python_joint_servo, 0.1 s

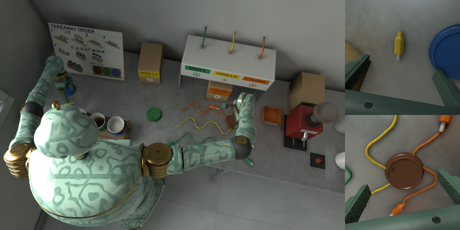R joints 72 85 -91 72 -106 78 -131, 357 -642 84, 0 0 -100, 100 9 0, 110. L joints 61 24 -46 48 114 -142 -17, 506 300 58, -41 -6 -91, 91 5 -41, 105. Torso joints 371. Base. Camera -106 -281 1277, 37 -1 -93, 0 -100 1
right.servo_j([1.256, 1.478, -1.594, 1.252, -1.843, 1.355, -2.293])
right.gripper.move(0.110)
left.servo_j([1.058, 0.427, -0.802, 0.841, 1.987, -2.487, -0.294])
left.gripper.move(0.105)
torso.move(0.371)
base.move(0.000, 0.000, 0.000)

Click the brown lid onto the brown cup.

right.servo_j([1.256, 1.479, -1.594, 1.254, -1.844, 1.355, -2.292])
left.servo_j([1.045, 0.434, -0.741, 0.899, 1.804, -2.417, -0.662])
left.gripper.move(0.110)
